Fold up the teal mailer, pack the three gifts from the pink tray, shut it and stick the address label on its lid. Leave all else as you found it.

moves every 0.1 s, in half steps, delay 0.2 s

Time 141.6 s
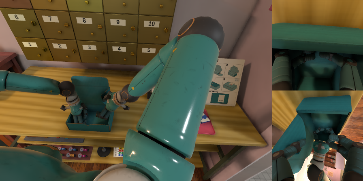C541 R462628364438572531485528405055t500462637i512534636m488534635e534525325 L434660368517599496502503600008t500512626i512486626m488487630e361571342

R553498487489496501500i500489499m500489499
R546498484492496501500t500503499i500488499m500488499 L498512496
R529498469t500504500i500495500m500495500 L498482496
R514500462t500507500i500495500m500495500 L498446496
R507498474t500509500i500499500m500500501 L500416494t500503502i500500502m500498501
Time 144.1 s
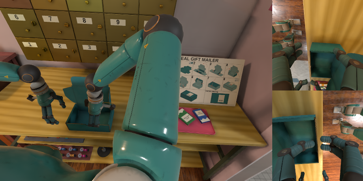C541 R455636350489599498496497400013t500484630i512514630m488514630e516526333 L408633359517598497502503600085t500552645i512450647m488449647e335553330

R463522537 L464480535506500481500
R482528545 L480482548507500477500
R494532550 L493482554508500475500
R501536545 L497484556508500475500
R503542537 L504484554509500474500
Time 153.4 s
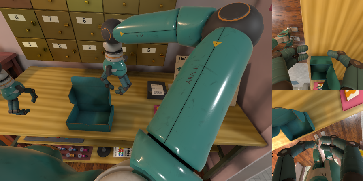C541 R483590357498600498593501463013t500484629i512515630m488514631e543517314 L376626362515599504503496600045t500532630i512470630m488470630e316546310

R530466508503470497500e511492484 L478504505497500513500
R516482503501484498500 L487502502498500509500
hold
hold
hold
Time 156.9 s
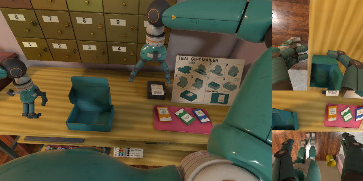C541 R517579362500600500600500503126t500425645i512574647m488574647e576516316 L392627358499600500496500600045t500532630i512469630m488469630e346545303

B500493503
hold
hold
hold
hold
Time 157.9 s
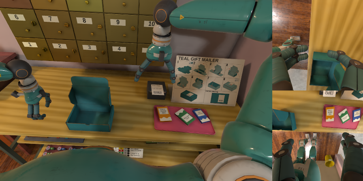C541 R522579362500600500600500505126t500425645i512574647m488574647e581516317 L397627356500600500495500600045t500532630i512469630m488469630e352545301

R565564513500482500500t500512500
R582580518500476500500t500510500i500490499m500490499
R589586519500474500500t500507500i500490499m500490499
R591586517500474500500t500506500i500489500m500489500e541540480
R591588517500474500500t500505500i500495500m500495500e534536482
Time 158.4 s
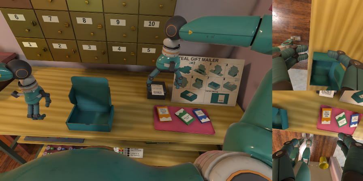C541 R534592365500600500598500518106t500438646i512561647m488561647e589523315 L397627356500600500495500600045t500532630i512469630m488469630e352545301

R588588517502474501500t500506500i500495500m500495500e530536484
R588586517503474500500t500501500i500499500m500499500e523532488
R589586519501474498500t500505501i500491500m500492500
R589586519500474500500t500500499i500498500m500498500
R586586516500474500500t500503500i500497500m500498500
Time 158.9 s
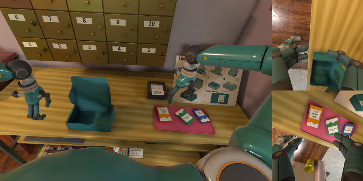C541 R559616370500600500591500542088t500446646i512551646m488551647e598534311 L397627356500600500495500600045t500532630i512469630m488469630e352546301

R569568515501480498500t500514499i500491500m500491500
R549548510501486498500t500502500i500502500m500502500
R525524505503492500500m500503500
hold
R500500500500500500500
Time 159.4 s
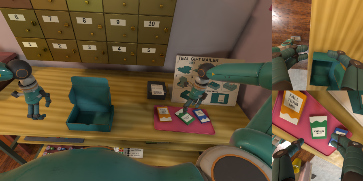C541 R580636374500600499581500559072t500455646i512544647m488544647e601543311 L397627356500600500495500600045t500532630i512469630m488469630e352545301

hold
hold
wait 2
R497498500
hold
hold
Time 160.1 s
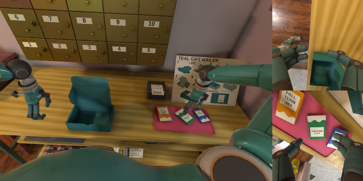C541 R581637374500600500580500560082t500450646i512549647m488549647e601543311 L397627356500600500495500600045t500532630i512469630m488469630e352545301

hold
R497514500
R497530500500502500500
R497548500500504500500
R496558502500504500500
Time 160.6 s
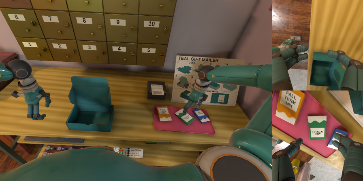C541 R580639374500600500580500560082t500450646i512549647m488549647e600544312 L397627356500600500495500600045t500532630i512469630m488469630e352545301

R496558502e486522522
R499550502
R500536500
R500528497
R500518500
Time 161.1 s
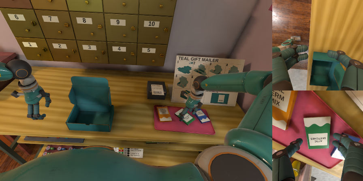C541 R579653374500600500581500558082t500450646i512549647m488549647e598549317 L397627356500600500495500600045t500532630i512469630m488469630e352545301

R502510501
R500508500
hold
R500508500499500502500m500501500
hold
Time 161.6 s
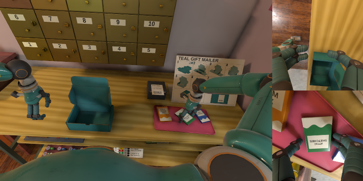C541 R579656374501600501582499558082t500450646i512549646m488549646e597552318 L397627356500600500495500600045t500532630i512469630m488469630e352545301

Rt500505500i500496500m500496500
R501504498i500495500m500495500
R501502498i500494500m500494500
R498500499t500504500i500494500m500494500
R498498499i500494500m500494500
Ri500494500m500495500
Rt500502500i500495500m500495500
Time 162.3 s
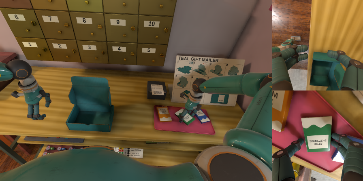C541 R579656374500600500582500558073t500454646i512545646m488544646e597552318 L397627356500600500495500600045t500532630i512469630m488469630e352545301

Rt500504500i500495500m500495500
Rt500499500i500500501m500495500
Rt500503500i500498500m500498500
Rt500508500i500495500m500496500
Rt500513499i500491499m500493500
Rm500492499
R500498500t500512499i500490499m500490499
R500490500
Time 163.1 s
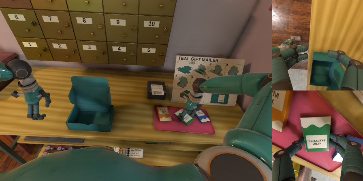C541 R579655374500600500582500558065t500456646i512539647m488539647e597551318 L397627356500600500495500600045t500532630i512469630m488469630e352545301

R498478499
R488464495500502500500
R469456490502504501500
R433460477504510501500
R402468464504514501500e493466499
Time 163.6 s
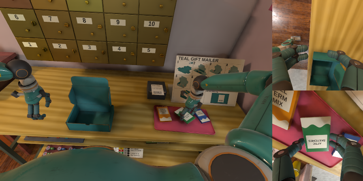C541 R577650373500600500582500557065t500456646i512539647m488539647e598549316 L397627356500600500495500600045t500532630i512469630m488469630e352545301

R385472459506516502500
R383476458506516502500
R383478458506516502500
R384476461506518502500
R385478459506518502500e451486542
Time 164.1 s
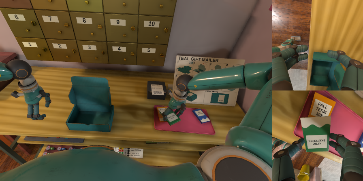C541 R549641364499600506589498546065t500456646i512539647m488539647e596542317 L397627356500600500495500600045t500532630i512469630m488469630e352545301

R385478456506516502500e443484546
R385478456506516502500e431490549
R383480458506516502500e422490551
R383484458505516504500
R383484458505516504500
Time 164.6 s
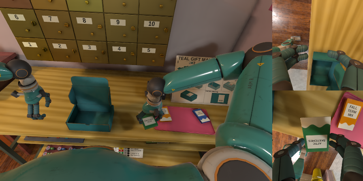C541 R518635352499599512595497532065t500456646i512539647m488539647e582538328 L397627356500600500495500600045t500532630i512469630m488469630e352545301

R382486462506516502500
R378488467506518502500e378500538
R376492476506518502500e373502528
R376496488507518504500e372508517
R379500509507518504500
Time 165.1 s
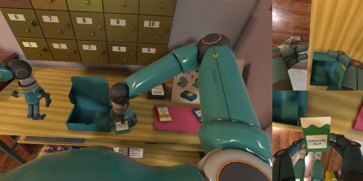C541 R485631342499598518599498517065t500456646i512539647m488539647e554538341 L397627356499600500495500600045t500532630i512469630m488469630e352545301

R383504532506516502500
R393506554506514502500
R405508568505514504500
R428508565505512504500
R454506550506506502500
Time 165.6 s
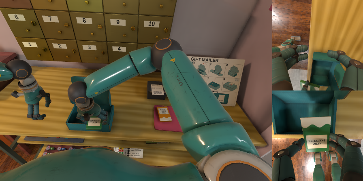C541 R453632350501597524600499501065t500456646i512539647m488539647e522543342 L397627356499600500495500600045t500532630i512469630m488469630e352545301

R477502530504502501500
hold
hold
hold
hold
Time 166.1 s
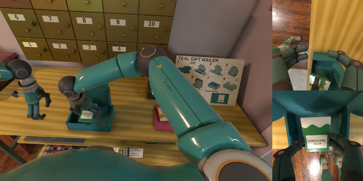C541 R444633359501597526600500496065t500456646i512539647m488539647e512548341 L397627356500600500495500600045t500532630i512469630m488469630e352545301

hold
R499504510
R500510521
R500520531
R497526534500498500500
R499538523
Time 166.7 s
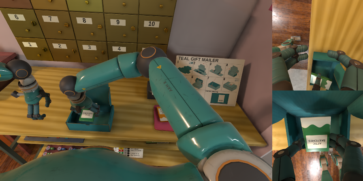C541 R444634361501597526600500497065t500456646i512539647m488539647e513549341 L397627356500600500495500600045t500532630i512469630m488469630e352545301

R499548510
R500554503
R502552501
R499542502499500502500
R500532500494500500500
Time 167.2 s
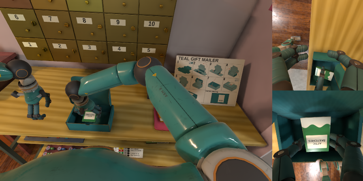C541 R444646367501597526600500497065t500456646i512539647m488539647e511558341 L397627356500600500495500600045t500532630i512469630m488469630e352545301

R502522501494500500500
R500520500494500500500
R499516502
R500512500497500500500
R500508500
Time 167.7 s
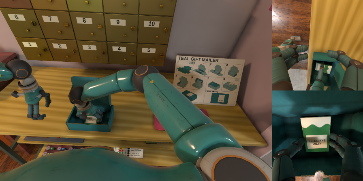C541 R444654367500598522600500497065t500456646i512539647m488539646e510564340 L397627356500600500495500600045t500532630i512469630m488469630e352545301

hold
hold
R500502497t500506500i500495500m500495500
R500500497t500501500i500499500m500500501
R500498500t500499500i500501500m500502500
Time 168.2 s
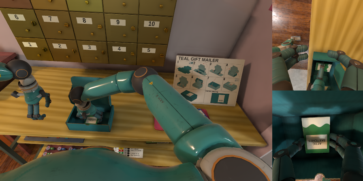C541 R444655367501598521600500498065t500456646i512539647m488539646e509566340 L397627356500600500495500600045t500532630i512469630m488469630e352545301

Rt500497500i500503500m500503500
R502494501t500496500i500504500m500504500
R500486500503500500500t500493500i500509500m500509500
R498474499506500500500t500496500
R500462497508500499500
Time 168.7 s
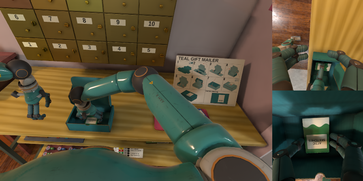C541 R444655367500598521600500498071t500453646i512542647m488541646e510565340 L397627356500600500495500600045t500532630i512469630m488469630e352545301

R501444493e506450502
R502434486503500500500
R499440486
R499454489
R500476494
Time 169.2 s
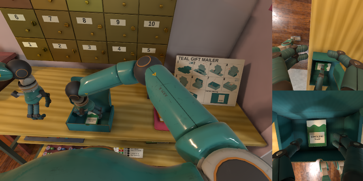C541 R444642365501597526600500498083t500449646i512549647m488549646e511555341 L397627356500600500495500600045t500532630i512469630m488469630e352545301

hold
R500500500
hold
R504498498t500506500i500496500m500495501
R523496491t500507500m500494501
R551492483497498500500i500496500m500495500
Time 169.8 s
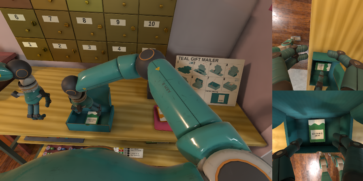C541 R444636364501597526600500498083t500449646i512549647m488549646e512551341 L397627356500600500495500600045t500532630i512469630m488469630e352545301

R583486474497496500500t500502500i500496500m500496500
R607484470496494499500
R619486475494494498500t500501500
R622490483493494499500t500501500i500498500m500497500e615470495
R621492493493494499500t500505500i500495500m500495500
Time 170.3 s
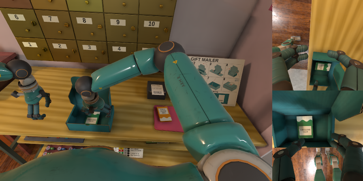C541 R461633358500597524600500500071t500455646i512544647m488543647e528545343 L397627356500600500495500600045t500532630i512469630m488469630e352545301

R622494502494494498500t500502500i500499500m500499500
R624498509494494498500t500500499m500501500
R622502515493494499500t500499500e609492462
R621502522493494499500t500499500m500502500e599492456
R621504525494494498500e593494450
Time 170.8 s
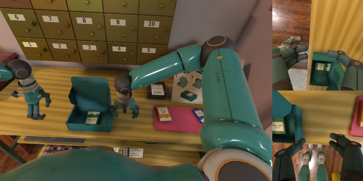C541 R494631357499598519600500506065t500458646i512541647m488540647e561539339 L397627356500600500495500600045t500532630i512469630m488469630e352545301

R620506526494494498500
R620506529494492498500
R620510529493492499500
R617508532493494499500
R617508532494494498500
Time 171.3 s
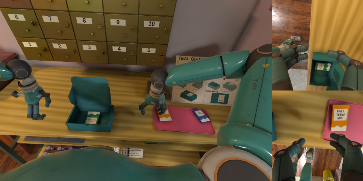C541 R528632363499599513599499513067t500457646i512541647m488542647e586539325 L397627356500600500495500600045t500532630i512469630m488469630e352545301

R619508531494492498500e534502463
R619510531496492499500
R617510532496492499500
R618512528494492498500
R617508529494492498500
